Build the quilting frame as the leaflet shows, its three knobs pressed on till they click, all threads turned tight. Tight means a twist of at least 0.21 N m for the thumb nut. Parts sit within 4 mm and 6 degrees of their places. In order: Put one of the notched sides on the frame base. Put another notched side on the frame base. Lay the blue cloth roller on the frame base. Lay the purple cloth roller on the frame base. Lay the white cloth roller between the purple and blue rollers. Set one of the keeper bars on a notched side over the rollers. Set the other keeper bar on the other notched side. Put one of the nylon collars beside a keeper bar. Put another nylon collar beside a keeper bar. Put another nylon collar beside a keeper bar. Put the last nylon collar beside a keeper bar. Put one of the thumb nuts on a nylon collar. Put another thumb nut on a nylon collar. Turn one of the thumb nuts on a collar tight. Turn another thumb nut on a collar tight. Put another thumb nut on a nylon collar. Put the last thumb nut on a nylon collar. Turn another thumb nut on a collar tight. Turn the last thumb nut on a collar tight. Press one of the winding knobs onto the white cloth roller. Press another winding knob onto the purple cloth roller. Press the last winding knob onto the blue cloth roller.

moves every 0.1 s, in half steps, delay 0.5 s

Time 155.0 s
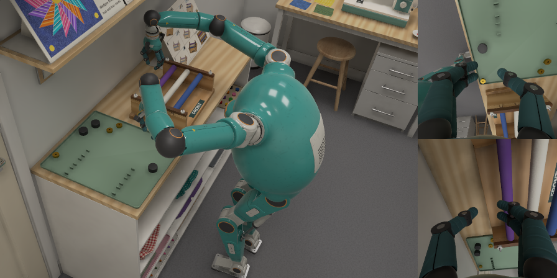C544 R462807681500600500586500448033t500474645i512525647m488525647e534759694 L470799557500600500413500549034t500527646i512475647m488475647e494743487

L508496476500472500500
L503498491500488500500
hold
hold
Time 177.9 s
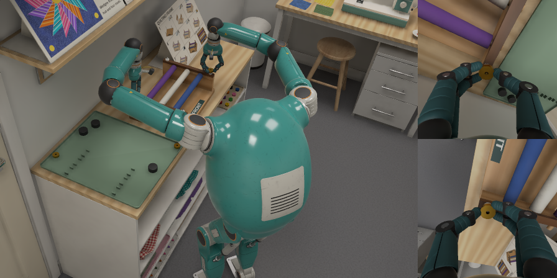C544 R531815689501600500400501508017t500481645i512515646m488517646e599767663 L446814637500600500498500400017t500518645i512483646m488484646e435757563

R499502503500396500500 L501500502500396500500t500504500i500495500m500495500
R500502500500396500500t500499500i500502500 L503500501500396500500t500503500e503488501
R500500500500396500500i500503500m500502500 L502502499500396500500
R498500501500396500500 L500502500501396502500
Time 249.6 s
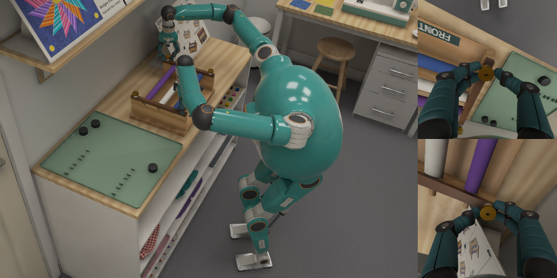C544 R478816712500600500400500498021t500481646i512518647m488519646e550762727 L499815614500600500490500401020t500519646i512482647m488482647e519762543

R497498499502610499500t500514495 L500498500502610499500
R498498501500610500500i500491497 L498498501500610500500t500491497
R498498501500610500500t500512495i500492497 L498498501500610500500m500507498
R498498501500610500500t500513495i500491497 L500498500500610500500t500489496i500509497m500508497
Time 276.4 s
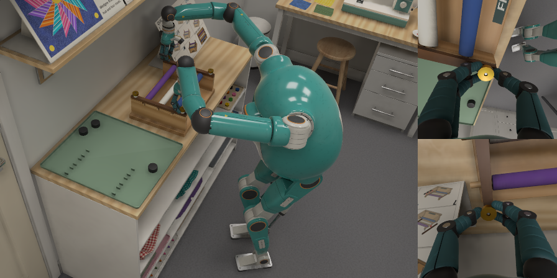C544 R478817712500600500456500410015t500483645i512515646m488516647e550760727 L499816614500600500598500481016t500517645i512483647m488485647e519767543

hold
hold
R497496502t500519491i500486494m500483493 Lt500483492i500516493m500515494
Rt500507497i500495498m500494498 L501494502t500494498i500506498m500505498
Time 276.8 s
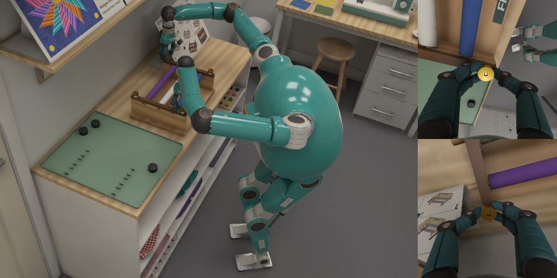C544 R478817712501600500439501421016t500483645i512515646m488517647e550760727 L499816614500600500598500481016t500517645i512483647m488484647e519767543

R497494502500502500500t500499500i500501500m500501500 Lt500501500i500499500m500499500
Rt500498500i500502500m500502500 L501492502t500502500i500498500m500498500
R498494501t500498500i500504500m500503500 Lt500503500i500497500m500497500
R498490501t500497500i500504500m500504500 L500490500t500504500i500497500m500497500
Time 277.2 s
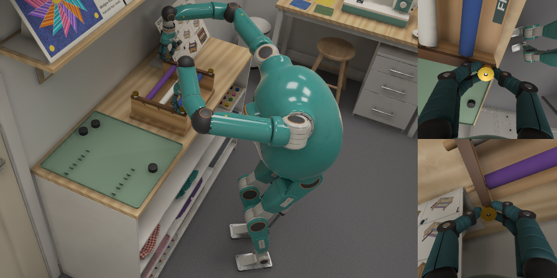C544 R478817712500600500437500423016t500483645i512514646m488517647e551760727 L499816614500600500598500481016t500517645i512483647m488484647e519767543

R499472498500498500500t500489500i500513500m500511500 L502474496500496500500t500508500i500492499m500492499
R500456486501494502500t500486499i500517499m500512499 L504456488500488500500t500506500i500494499m500492498
R499466448502482503500t500490500i500513500 L508460468500468500500m500494499
R497486413505468504500i500506500 L513476448499448498500t500502500i500499500m500498500
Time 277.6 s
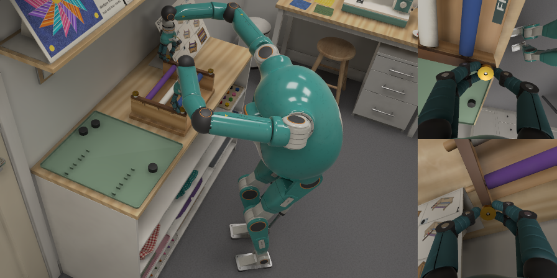C544 R478816712500600500436500423022t500479646i512517647m488519647e551760727 L499815615500600500598500481022t500519645i512480647m488481647e519766543

R495500395503460505500e470498484 L514488435499436498500
R495504392503458505500i500499500m500501500e468500481 L517492431500430500500m500501500
R497504394502458506500 L519492432500426500500m500501500
R497506394502460506500 L519492432499426498500
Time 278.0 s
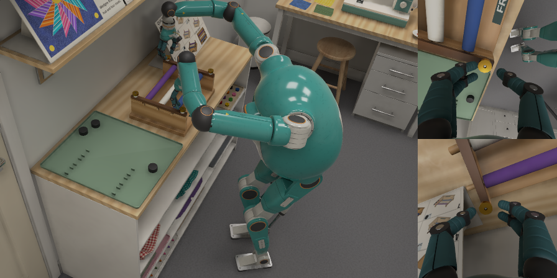C544 R478810708498600501441500419046t500467645i512532646m488530647e550758726 L501807612500600500600500492035t500526645i512474646m488473646e519762540

R495504395500460507500 L519492432499428498500
R495506395500460507500 L518494430499428498500
R497506394500460507500 L518494430499428498500
R497506394500460507500 L519494432499428498500
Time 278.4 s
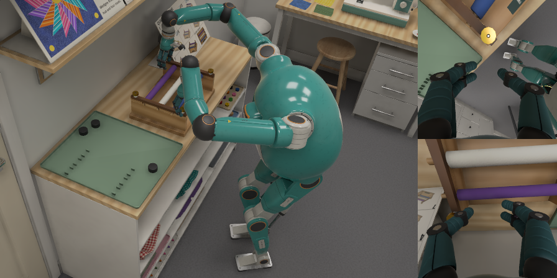C544 R476810684494600502468500405049t500466646i512533647m488532646e543759722 L504805597500600500591500542036t500527645i512474647m488473646e520761525

R495506395500460507500 L519492432497426499500
R495506395499458506500 L518492430497428499500
R495506395497458507500 L518492430499428498500
R496506397497460507500e459506443 L519492432500428500500
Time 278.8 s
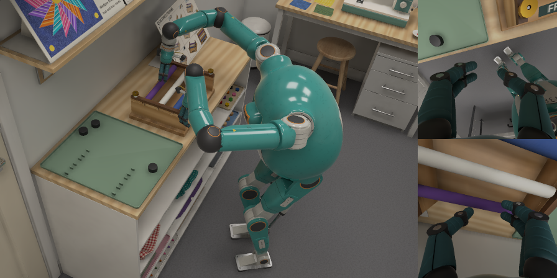C544 R475811661488599500498500400049t500466646i512532647m488532646e533762715 L509804582500600500556500583036t500527645i512474647m488474646e525760510

R496506397497460507500 L519492432500428500500
R497504394496460508500 L519492432499428498500
R495508395496460505500 L519496432499428498500
R493506396496460505500 L518494430497426499500
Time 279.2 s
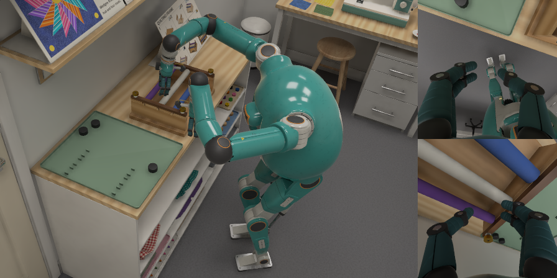C544 R474813638484599495529500404049t500466646i512532647m488532646e522766703 L513802567500600500504500600036t500527645i512474647m488474646e532758496

R495506395494460506500 L518492430497428499500
R495504395494460506500 L519492432500428500500
R495506395494458506500 L519494432500428500500
R496506397493460504500 L517494431499428498500
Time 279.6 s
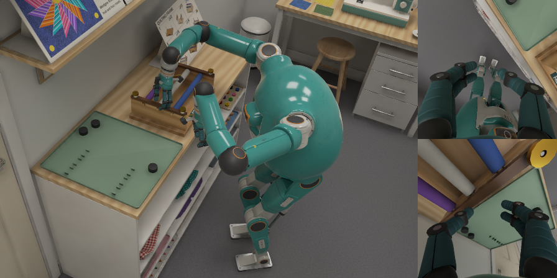C544 R473814615482598488556500417049t500466646i512532647m488532646e514768689 L517801552500600500452500587036t500527645i512474647m488474646e544755483

R495506395493460504500 L518492433499428498500
R495508395493460504500 L519492432498428501500
R494514398493460504500 L519492432498428501500
R494524405492462503500 L518492430500428500500
